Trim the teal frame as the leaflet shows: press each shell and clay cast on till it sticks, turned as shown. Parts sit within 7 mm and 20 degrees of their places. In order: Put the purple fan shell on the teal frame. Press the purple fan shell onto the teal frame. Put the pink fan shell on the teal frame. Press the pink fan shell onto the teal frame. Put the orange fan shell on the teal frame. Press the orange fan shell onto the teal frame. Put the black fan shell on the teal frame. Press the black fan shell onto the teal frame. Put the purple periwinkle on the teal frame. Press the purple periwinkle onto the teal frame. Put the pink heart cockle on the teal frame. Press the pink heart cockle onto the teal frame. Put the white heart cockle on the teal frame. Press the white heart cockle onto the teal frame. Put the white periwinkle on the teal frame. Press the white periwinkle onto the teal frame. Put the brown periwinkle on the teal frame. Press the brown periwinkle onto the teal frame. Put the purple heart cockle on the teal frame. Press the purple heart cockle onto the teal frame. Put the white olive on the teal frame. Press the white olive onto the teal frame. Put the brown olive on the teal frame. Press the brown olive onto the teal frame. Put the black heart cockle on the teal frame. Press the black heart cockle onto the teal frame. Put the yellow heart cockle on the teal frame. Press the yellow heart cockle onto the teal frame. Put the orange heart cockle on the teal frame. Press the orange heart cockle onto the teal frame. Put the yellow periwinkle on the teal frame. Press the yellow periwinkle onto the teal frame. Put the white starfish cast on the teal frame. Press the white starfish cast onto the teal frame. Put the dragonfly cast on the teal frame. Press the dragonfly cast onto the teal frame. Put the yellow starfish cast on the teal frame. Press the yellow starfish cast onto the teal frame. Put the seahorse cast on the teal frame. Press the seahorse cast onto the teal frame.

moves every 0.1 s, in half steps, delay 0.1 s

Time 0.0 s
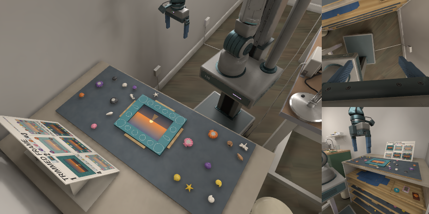C555 R511661476501600500431500572110e595574476

hold
B500500499
B500500496
B501500491
B501500486
B501500484
B502500481
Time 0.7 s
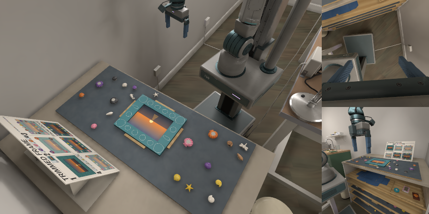C555 R511661478501600500432500573110e595574476

B503500479
B504500478
B504500481
B503500487
hold
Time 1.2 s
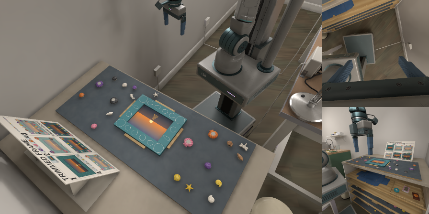C555 R509661484501600500436501577110e597574477

hold
hold
hold
R507502494
hold
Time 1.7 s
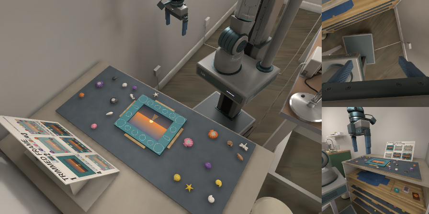C555 R511660483500600501436499577110e601575479

hold
R505502493
hold
hold
R506500496500500500500 B500500500
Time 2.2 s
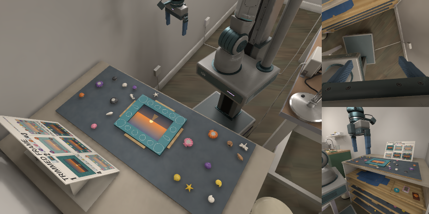C555 R511660483500600501436500577110e601575479

hold
hold
hold
hold
R505502493
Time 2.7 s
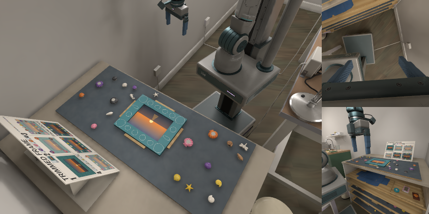C555 R511660483500600501436499577110e601575479

hold
hold
hold
hold
R506500496500500500500 B500500500
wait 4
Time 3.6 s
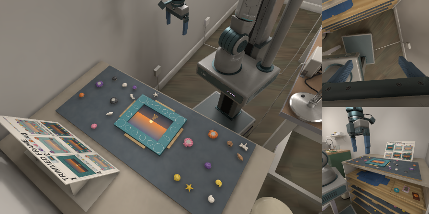C555 R511660483499600502436498577110e602576479

R504502495
hold
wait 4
B506500499
B519500499
B535500498
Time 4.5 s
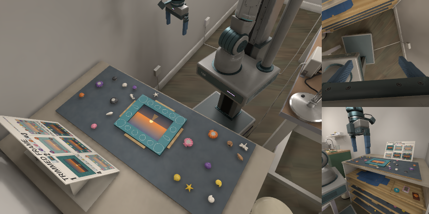C555 R511660483499600502436498577110e601576479

B545500498
R515500469 B544500501
B533500503
B520500506
R481514585 B508500513
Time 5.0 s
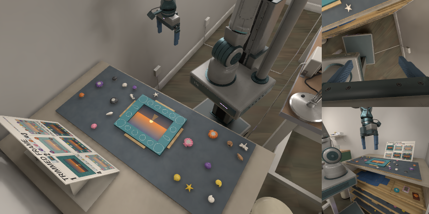C555 R499659460499600505436496577110e585575466

R471518577 B507500526
R463512526 B514501546
R461516479 B521501559
B524502563
B523501559
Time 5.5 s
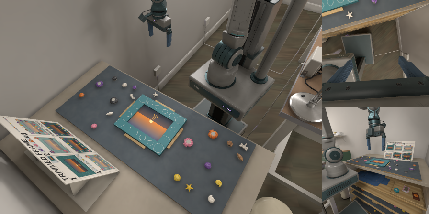C555 R486662459501600501428500570110e570573455

B519501549
R525496473 B512501530
hold
R479506524
hold
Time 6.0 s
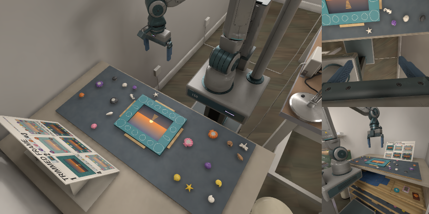C555 R488659435499600502419498558110e569574452

hold
hold
hold
R496502502500500500500
hold
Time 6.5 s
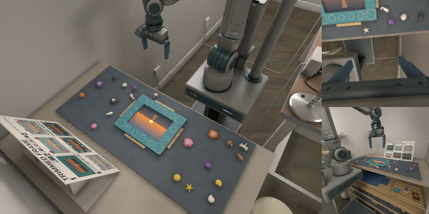C555 R486660438499600501419499559110e569574452

hold
hold
R487502500498498499460
R473506500498496499460
R450514500498494499463
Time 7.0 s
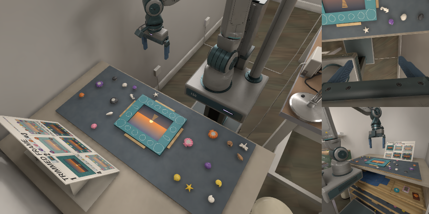C555 R486660438499600501419499558096e568574452

R434520501498494499500
R420528503500492500500
R409536502500490500500
R403540503502490501500
R403544503500490503500
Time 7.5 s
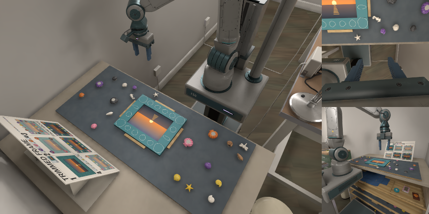C555 R469666438501600500415501553059e549574432

R403546503500490503500
R405548504499490502500
R403550503500488500500
R403552503499488502500
R403554503499490502500
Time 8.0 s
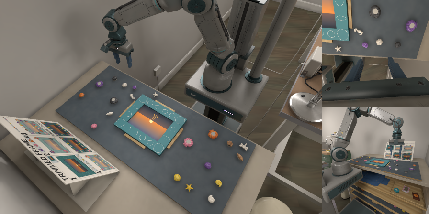C555 R444678438501600500411501545059e522585415

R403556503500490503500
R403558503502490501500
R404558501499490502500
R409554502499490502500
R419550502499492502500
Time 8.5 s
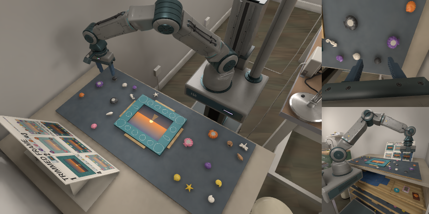C555 R420693439501600500407501536059e498602414

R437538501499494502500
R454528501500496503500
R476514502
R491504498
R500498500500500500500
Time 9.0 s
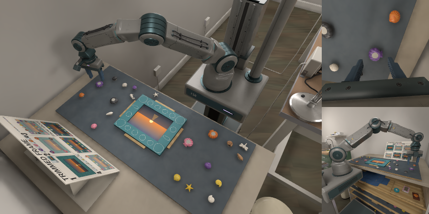C555 R405702439500600500405500531059e486615417

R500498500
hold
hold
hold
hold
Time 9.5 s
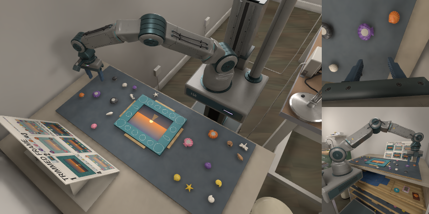C555 R405702439500600500405500531059e486615417

hold
R500488480
R499478457
R499478424
R498490406e512504454
